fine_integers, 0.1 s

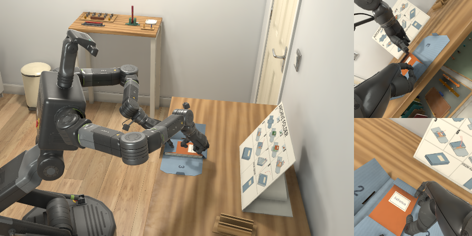R 582 -263 39, -14 31 -94, 92 -30 -23, 33, tips 15 13 110, 15 79 110, 6 44 75, -10 40 66, -22 39 60. L 467 -150 11, 29 -1 -96, -76 60 -24, 0, tips 33 -78 95, 29 -110 121, 5 -40 64, -10 -38 59, -22 -38 55. Base. Camera 10 -1590 1098, 29 80 -53, 95 -32 5
58228,-26312,3868,-22909,-16127,-947,3330,1493,1305,10953,1538,7893,11013,612,4379,7472,-980,4017,6594,-2159,3930,5956,46657,-15018,1106,-12790,25774,-2012,0,3268,-7822,9466,2880,-11023,12132,519,-4015,6395,-970,-3796,5899,-2186,-3775,5472,0,0,0

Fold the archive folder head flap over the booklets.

57717,-26147,3467,-22900,-16110,-938,3419,1497,1300,10953,1444,8046,11013,631,4339,7389,-982,4017,6598,-2142,3931,5966,46718,-14969,439,-12823,25874,-1579,0,3295,-7775,9510,2980,-10525,12334,516,-3981,6388,-966,-3747,5975,-2177,-3730,5532,-1,-21,0
